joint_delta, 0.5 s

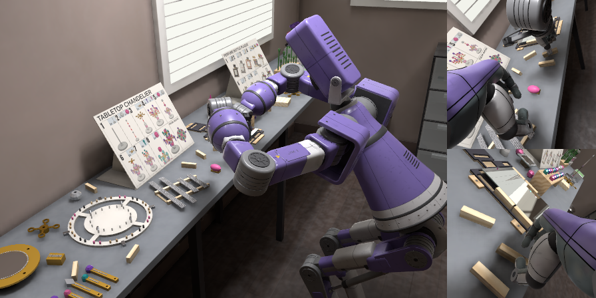R joints 140 7 -108 91 83 -105 147, 535 -26 31, -1 -1 -100, 39 -92 0, 10, tips 17 29 106, 18 65 108, 6 44 74, -10 40 66. L joints 144 78 -88 121 103 -67 0, 468 230 153, 1 -1 -100, -71 71 -1, 11, tips 18 -28 106, 18 -65 108, 7 -43 74, -10 -40 66. Torso joints 254. Base. Camera -290 1344 827, 50 -74 -45, -84 -54 -3

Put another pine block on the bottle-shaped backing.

R484497485489483518499500t500500500i500500500m500500500r500500500 L499500500500500500500501t500501500i500499500m500500500r500500500 B500500500
